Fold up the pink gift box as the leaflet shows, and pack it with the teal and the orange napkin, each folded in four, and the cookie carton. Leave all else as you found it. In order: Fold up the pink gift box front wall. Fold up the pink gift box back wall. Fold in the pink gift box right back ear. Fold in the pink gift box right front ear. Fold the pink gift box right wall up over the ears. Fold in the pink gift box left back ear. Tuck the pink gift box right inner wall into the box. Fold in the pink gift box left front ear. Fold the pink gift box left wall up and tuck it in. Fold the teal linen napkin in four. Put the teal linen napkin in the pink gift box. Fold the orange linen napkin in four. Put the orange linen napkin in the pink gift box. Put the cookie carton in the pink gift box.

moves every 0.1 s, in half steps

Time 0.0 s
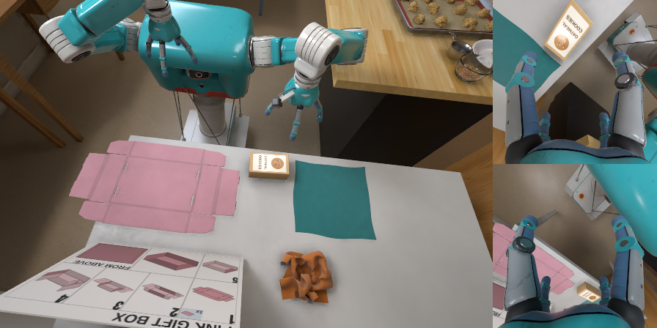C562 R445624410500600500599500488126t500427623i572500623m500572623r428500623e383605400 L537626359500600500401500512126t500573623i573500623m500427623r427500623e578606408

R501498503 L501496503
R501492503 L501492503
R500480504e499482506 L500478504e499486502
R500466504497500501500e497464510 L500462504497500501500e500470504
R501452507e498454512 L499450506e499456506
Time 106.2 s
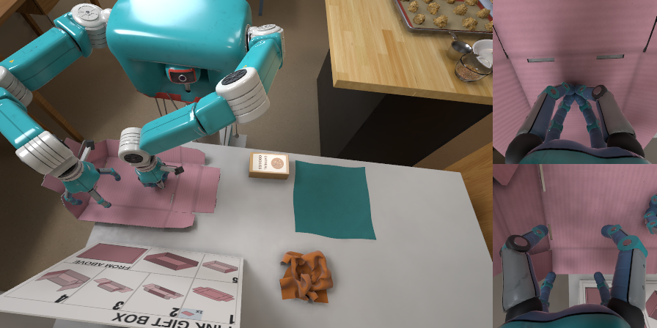C562 R399660314500600501565501424100t500443623i556500623m500557623r444500623e347615362 L436676328499600500561500421004t500509623i508500623m500492623r492500623e501592342

R500478496
R500484496
R499492497
hold
hold
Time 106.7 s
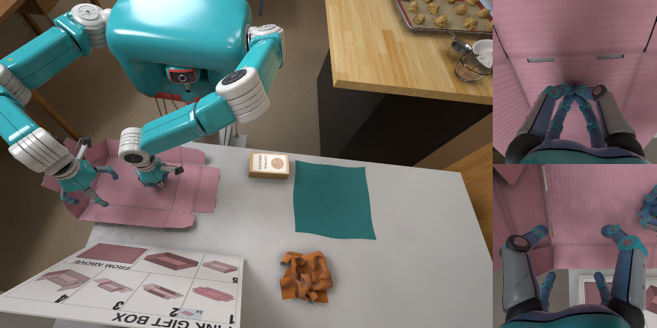C562 R399657314500600501565501424100t500443623i556500623m500557623r444500623e348614362 L436676328499600500561500421004t500509623i508500623m500492623r492500623e501592342

R498502487503500499500t500506500i494500500m500495500r505500500 Li504500502
R497504476504500500500t500513500i488500500m500488500r512500500 Lm500494503
R499506472507500499500i487500500m500488500 Lt500499500
R498506474507500499500t500508500i494500500m500489500r510500500
R496506473504500500500t500504500i495500500m500495500r505500500
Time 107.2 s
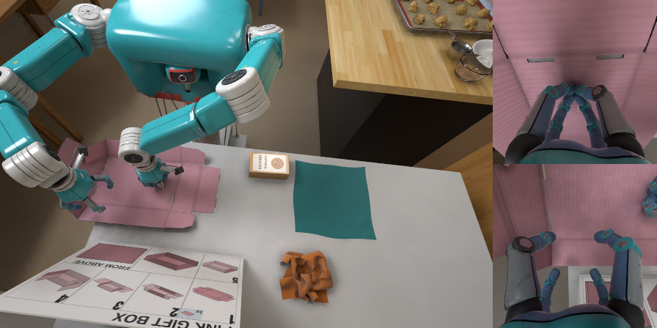C562 R399658309500600506565504424076t500455623i545500623m500545623r455500623e353614360 L436676328499600499561500421004t500508623i508500623m500492623r492500623e501592342

R496504473504500500500t500503500i497500500m500497500r504500500
R498506474504500500500t500501500i487500499m500489499r511500499
R498506474505500498500t500501500i498500500m500499500r501500500
R497510476507500499500r499500500
R499514481506500501500t500501500
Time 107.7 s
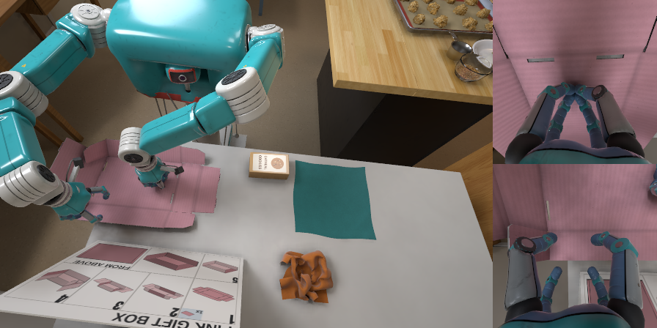C562 R398661302501599512565508424069t500458623i540500623m500540623r460500623e360615357 L436676328499600499561500421004t500508623i508500623m500492623r492500623e501592342

R499516481504500500500
R496516482504500500500 Lt500499500
R498518483507500499500
R500518484 Lr501500499
R499516488503500499500
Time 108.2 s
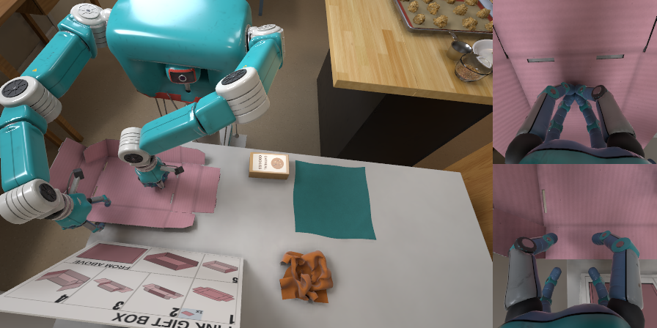C562 R398665298501599516565512425070t500458623i541500623m500542623r458500623e368617355 L436676328499600499561500421004t500508623i508500623m500492623r492500623e501592342

R498516495
R500518500502500501500 Lr501500500
R500518500 Lr501500500
R499518497
R499518497503500499500
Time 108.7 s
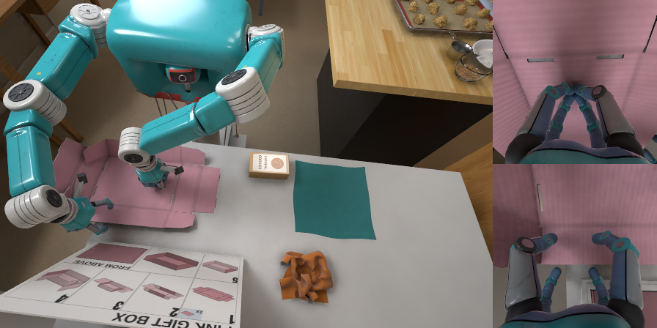C562 R398670297501598517565513425070t500458623i541500623m500542623r458500623e370619355 L436676328499600499562500421004t500508623i508500623m500492623r492500623e501592342

R500518500 Lt500498500
R500516500
hold
Lm500495503
hold
Lt500499499
R500500500 Li503500502
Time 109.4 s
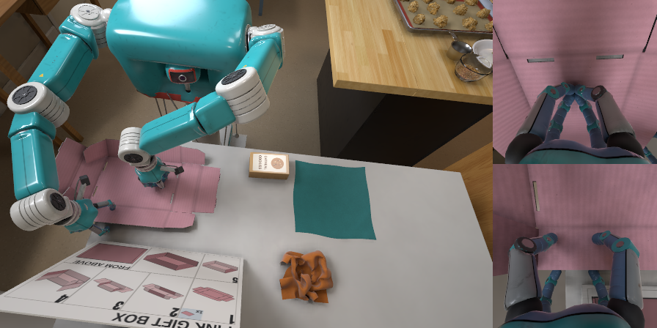C562 R398674297501598519565513425070t500458623i541500623m500542623r458500623e371621355 L436676328499600499562500421003t500508623i508500623m500491623r492500623e501592342

R499500502
R499502506
R500502509
R501500510
R501500512
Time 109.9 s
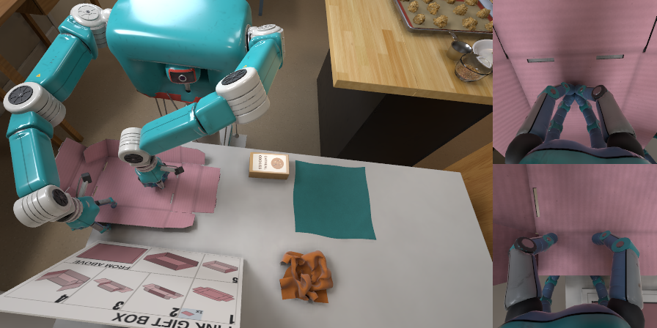C562 R398674300501598518565513425070t500458623i541500623m500542623r458500623e368622355 L436676328499600500561500421004t500508623i508500623m500491623r492500623e501592342

R501500512e482496504
R500496509500500500500
R500494504
R500492504498500499500
R500490504 Lt500499500
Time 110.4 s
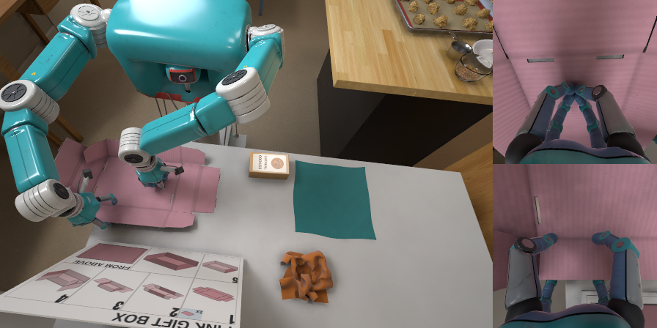C562 R398673302501599517565512425070t500458623i541500623m500542623r458500623e364621356 L436676328499600500561500421004t500508623i508500623m500491623r492500623e501592342

R498490504
R501490503499500502500
R501492503497500501500
R500492504
R500492504498500499500 Lm500496503r501500500
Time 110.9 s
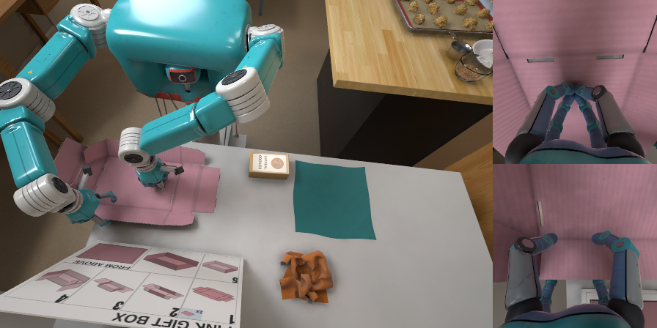C562 R398671303501599516565511425071t500458623i541500623m500542623r458500623e361620357 L436676328499600500561500421003t500508623i508500623m500491623r492500623e501592342

R500492504
R500492504497500501500
R499492506
R499494506r501500500
R501494507500500500500m500499500
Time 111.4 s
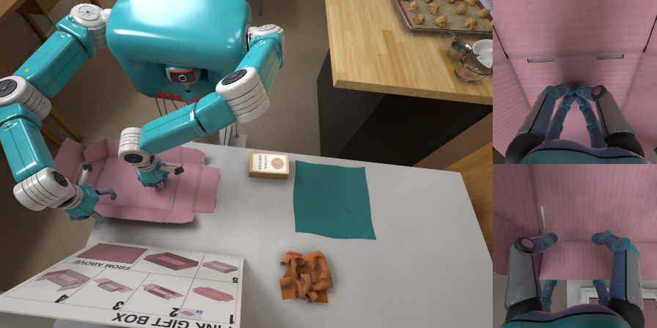C562 R398670305501599514565510425071t500458623i541500623m500542623r458500623e359619357 L436676328499600500561500421003t500508623i508500623m500492623r492500623e501592342

R502494505498500499500
R501494507
R501492507497500501500
R500490509497500501500
R500490509496500500500
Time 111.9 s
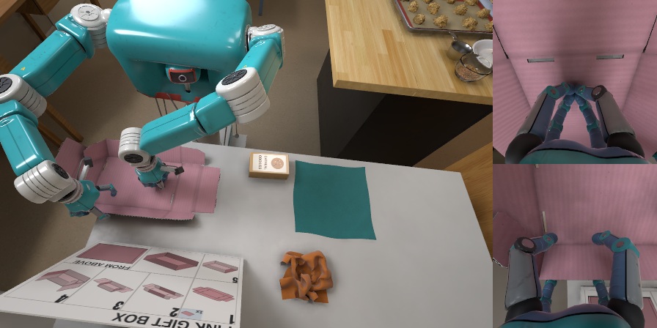C562 R398668307501599511565508424071t500458623i541500623m500542623r458500623e356619358 L436676328499600500561500421003t500508623i508500623m500492623r492500623e501592342

R501490512496500500500
R501490512496500500500
R501490512m500498500
R501492512497500501500
R501494510496500500500r502500500 Lm500496502
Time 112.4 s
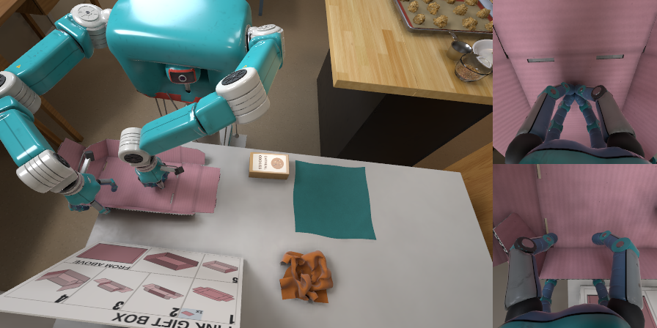C562 R398666310500600507565505424071t500458623i541500623m500542623r458500623e352618360 L436676328499600500561500421003t500508623i508500623m500492623r492500623e501592342

R501502507496500500500
R501508507496500500500
R499514506493500501500 Lt500500499
R500516504493500501500
R500518504m500497500
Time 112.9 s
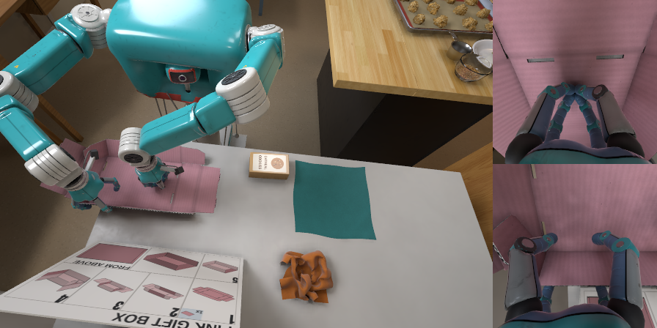C562 R399669311500600502565501424071t500458623i541500623m500542623r458500623e349620362 L436676328499600499561500421004t500509623i508500623m500491623r492500623e501592342

R499516502 Lt500499500
R499516502
R499516502r502500499
R501516503
R501516503
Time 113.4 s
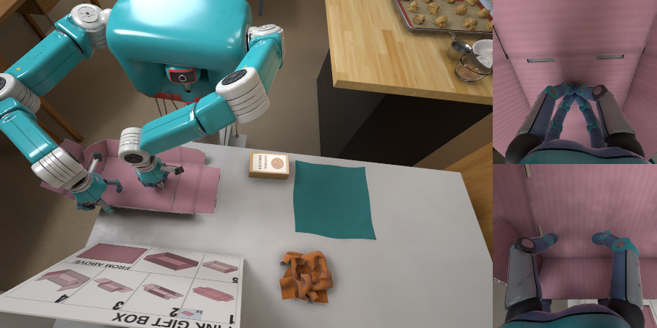C562 R399673312500600501565501424069t500458623i541500623m500541623r459500622e348622362 L436676328499600499561500421004t500509623i508500623m500491623r492500623e501592342

hold
Rm500499500
R500504500r500500501 Lm500497503
hold
R499506502 Lt500499500
R501508503
R500510504m500499500
R499512506
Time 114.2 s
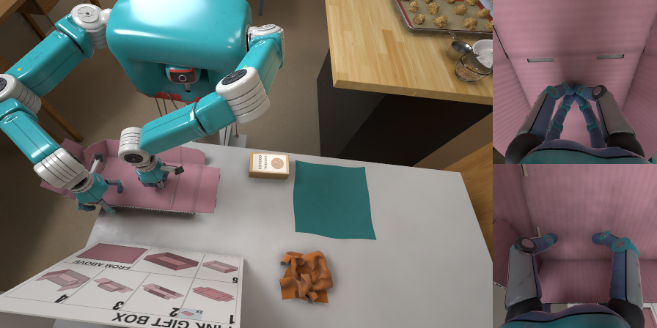C562 R399674312500600501565501424070t500458623i541500623m500541623r458500623e348623362 L436676328499600500561500421004t500509623i508500623m500492623r492500623e501592342

R499512506
hold
Rr502500500 Lm500496502
hold
Rm500500501
hold
R499512502
R499516502i501500501 Lt500498499
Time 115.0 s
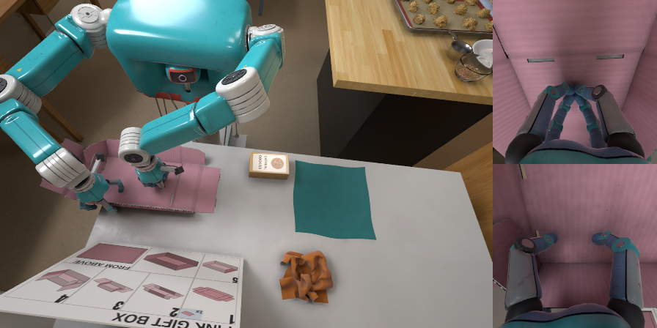C562 R399675313500600501565501424071t500458623i541500623m500543624r458500623e348623362 L436676328499600499561500421004t500509623i508500623m500492623r492500623e501592342

R499520502m500498500
R499522502
Rm500498499
R499524502i502500501
hold
Rm500499500 Lt500498500
hold
Ri502500502
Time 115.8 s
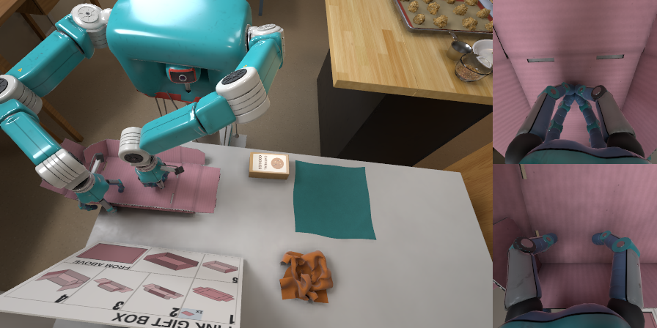C562 R399675313501600502565501424070t500458623i541500622m500541623r459500623e348624362 L436676328499600499561500421003t500508623i508500623m500492623r492500623e501592342

Rr501500500
hold
Ri503500502
Rt500501501 Lt500499499
Rr500500501 L499500497500500500500
L503502499501500498500
R499524502 L504504502t500499500i503500502
Rm500501500r501500500 L504498505t500499500i501500500m500499500r500500499
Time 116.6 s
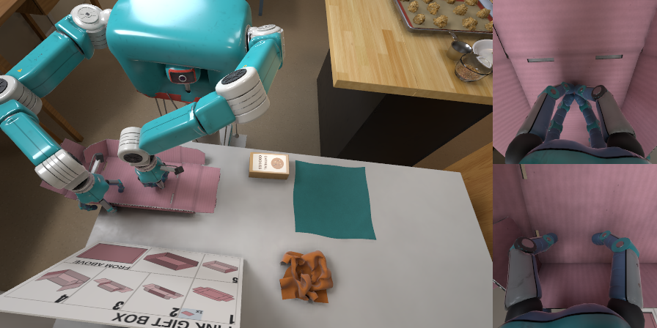C562 R399675313501600503565502424070t500458623i541500623m500541623r458500624e348624362 L436675328499600499562500421005t500508623i509500624m500490624r492500623e501592342

R499522502i504500502 L504488502t500500499i501500500m500499500
Rr501500499 L503478499t500500499m500501500
L502474501501502498500i498500499m500502499
L504474502501514498500
L508474502498526499500r501500500
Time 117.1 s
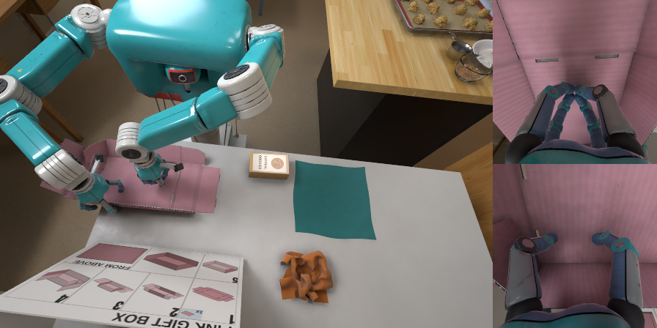C562 R399675313501600503565502424071t500458623i541500623m500542623r459500623e348624362 L437671328500600500560499420005t500509623i510500624m500490624r491500623e502589343

Rm500499500 L512476504496532498500
L511478506496534498500
Ri505500502 L511478506496534498500
L513476505496532498500
L513476505496532498500
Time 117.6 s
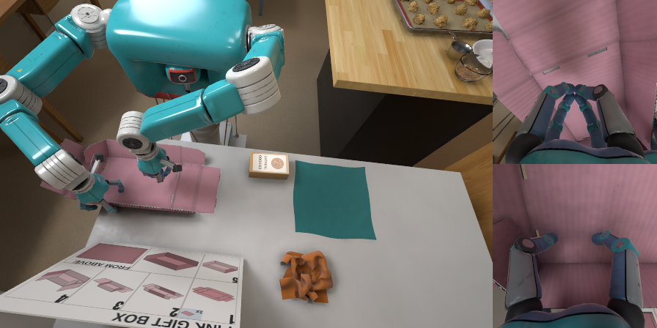C562 R399675313501600503565502424070t500458623i541500623m500542623r459500623e348624362 L440665330501600496531495405005t500509623i509500624m500491624r491500623e507585344

L513478505496532498500
L512478507496532498500
Ri506500502m500499501 L512478507496532498500
L513476505496532498500
L512478504496530498500
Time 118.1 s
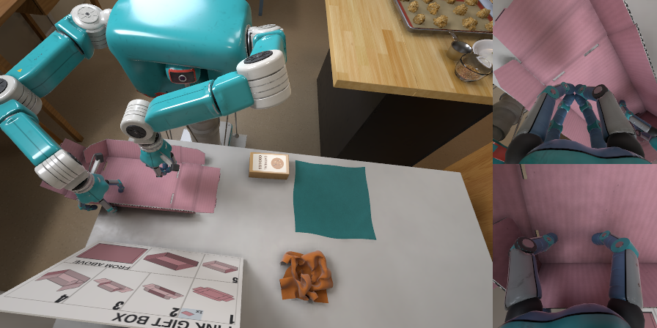C562 R399675313501600503565502424070t500458623i541500623m500542624r459500623e348624362 L444659331500600491501491400005t500509623i509500624m500491624r491500623e512581344

L505486503498520499500
Rm500499500 L502494501
Rt500501500
Rm500499499
Ri507500501
hold
L499500497
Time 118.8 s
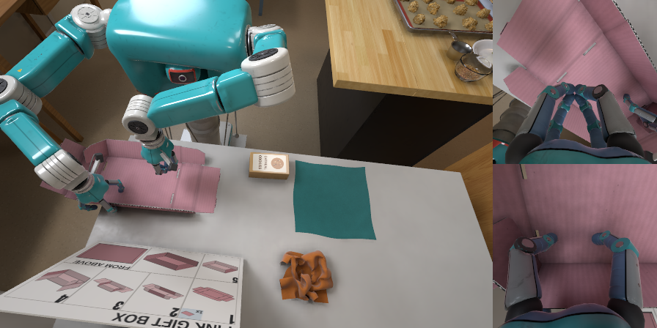C562 R399675313501600503565502424070t500458623i541500623m500541623r459500623e348624362 L445657332500600490492490401005t500509623i509500624m500491624r491500623e513581345

Rt500502500r500500501
L498500499
Ri507500502
Rm500501500
Rr501500500
Ri508500502 Lt500505503i504500502m500496502r495500503
Rr501500499 Lt500530508i530500507m500470507r470500508
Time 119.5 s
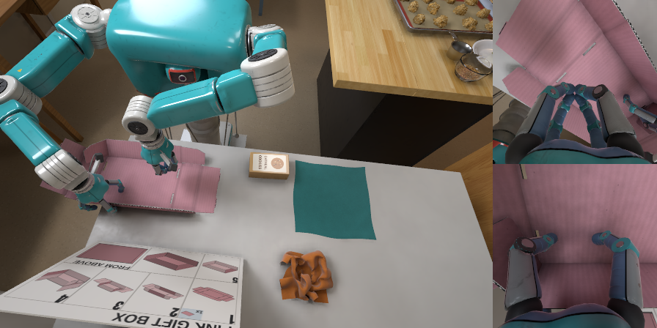C562 R399675313501600503565502424071t500458623i541500623m500542623r458500624e348624362 L444658331500600490492491401006t500509623i510500624m500490624r491500624e513581344

Lt500563501i564500499m500436499r435500499
Lt500581480i582500481m500418481r420500482
Rm500499501 Lt500565472i568500472m500433473r432500471
Lt500538474i543500471m500457471r456500471
Lt500516484
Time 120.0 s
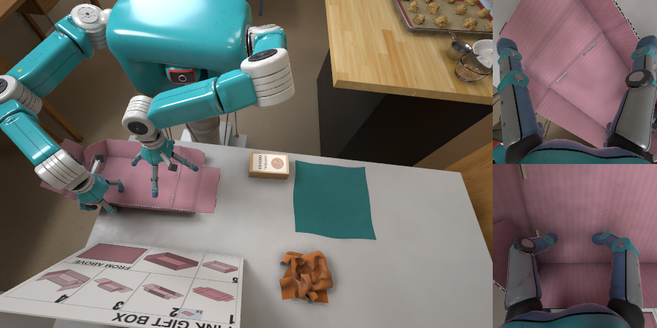C562 R399675313501600503565502424071t500458623i541500623m500542623r458500623e348624362 L444658331500600490492491401126t500599606i597500608m500404608r404500608e513581344

Lt500506493
Ri509500502m500499500 Li505500494
L497502501
L494510508498500499500
L490516510496500500500
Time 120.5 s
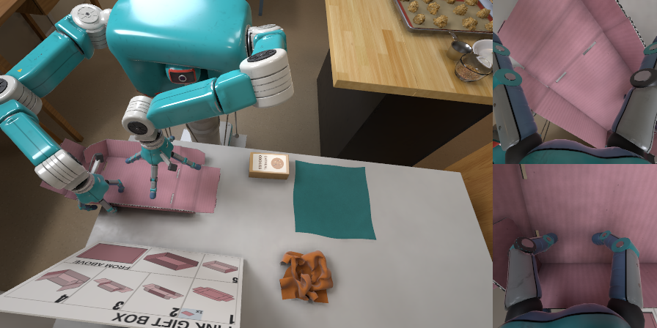C562 R399675313501600503565502424071t500458623i541500623m500542624r458500623e348624362 L444659332500599490492490401126t500605599i602500602m500398603r396500600e512581344

L489516512495500502500
Rm500499499 L493516510496500500500
L495516504
L499514502
L500514500
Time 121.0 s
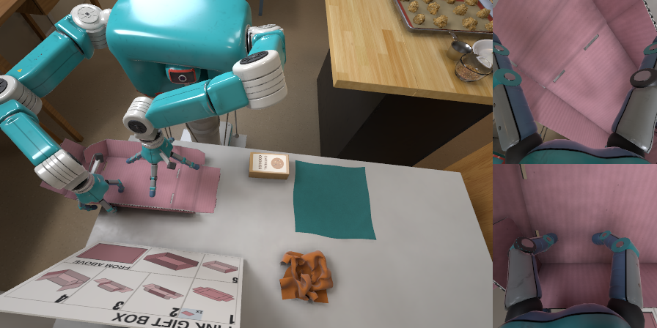C562 R399675313501600503565502424070t500458623i541500623m500541623r458500623e348624362 L442664334500599487492487401126t500605599i603500602m500398603r396500600e509582344

Ri510500502 L500514500
Rr500500501 L500514500
L499510497
L499504490
L499496486
